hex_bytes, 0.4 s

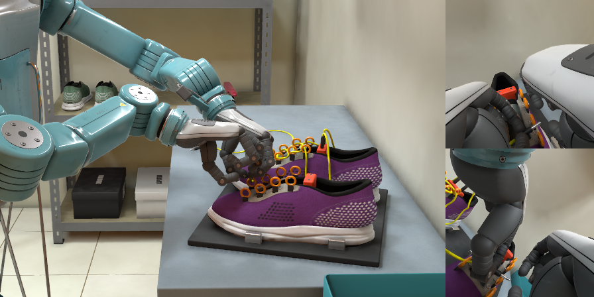R 43 437 1183, 50 85 -16, 86 -51 -5, 8, tips 18 31 107, 18 64 108, 6 44 74. L 49 454 1218, -2 85 -53, -97 10 20, 0, tips 18 -36 106, 20 -52 108, 7 -44 63. Base. Camera 555, 0 31 95, 100 -1 0

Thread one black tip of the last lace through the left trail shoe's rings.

7D77F5805708B26931EA78008008008008008008008008007D48127D689C47D7F1FFF800800800800800800800800800800800800
